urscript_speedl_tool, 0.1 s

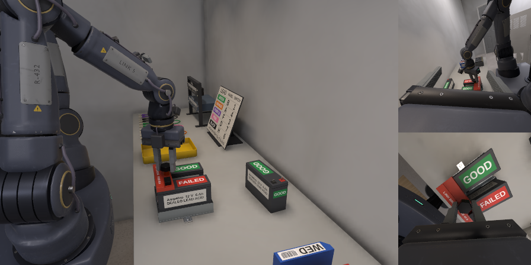R -111 349 662, 0 100 0, 96 0 -27, 32. L -230 93 911, 45 7 -89, -83 39 -39, 110. Camera 484, -1 35 94, 100 4 0

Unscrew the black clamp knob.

speedl(in_tool([0.000, 0.000, 0.000, -0.01, -0.01, -1.98]), a=5) # right
rq_move(214) # right
speedl(in_tool([0.000, 0.000, 0.000, 0.00, 0.00, 0.00]), a=5) # left
rq_move(0) # left
